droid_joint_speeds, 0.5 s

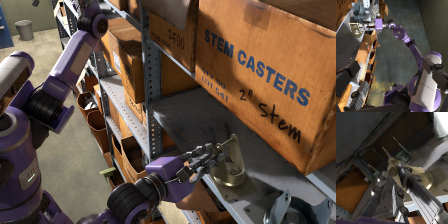R joints 73 46 -22 97 85 -44 -133, 656 36 103, 51 86 -7, 49 -36 -79, 17. L joints 157 90 -51 89 -42 108 -129, 195 191 379, 51 -60 -61, -52 -78 34, 128. Torso joints 537. Camera 723 -506 643, -24 76 -60, 95 30 0

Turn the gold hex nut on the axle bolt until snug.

[-0.06, -0.10, 0.11, 0.01, -0.08, 0.06, 2.15, 0.90, 0.00, 0.00, 0.00, 0.00, 0.00, 0.00, 0.00, 0.00, 0.000]
